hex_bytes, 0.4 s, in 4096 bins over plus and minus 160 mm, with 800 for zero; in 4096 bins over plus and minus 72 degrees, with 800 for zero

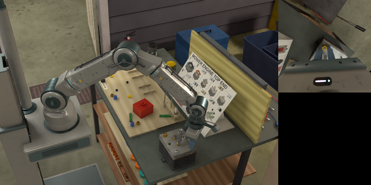R 239 1093 1002, 0 100 0, -46 0 -89, 16. Base. Camera 1926, 0 62 78, 100 0 0

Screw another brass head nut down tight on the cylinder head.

7F97F7801806801D80FFB800800800
